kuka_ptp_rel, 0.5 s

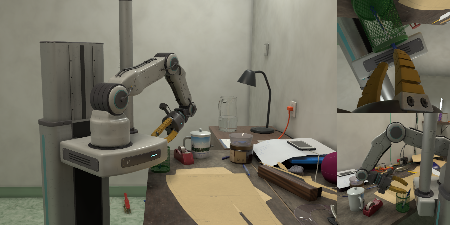R joints -97 65 84 99 9, 25 264 137, 12 -91 -39, 99 6 15, 30. Torso joints 509. Camera 1064 -759 478, -68 72 -16, 72 69 0

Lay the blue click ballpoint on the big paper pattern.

PTP_REL {A1 8.83, A2 -6.48, A3 -5.88, A4 -0.54, A5 -15.16}
GRIP(33.6)
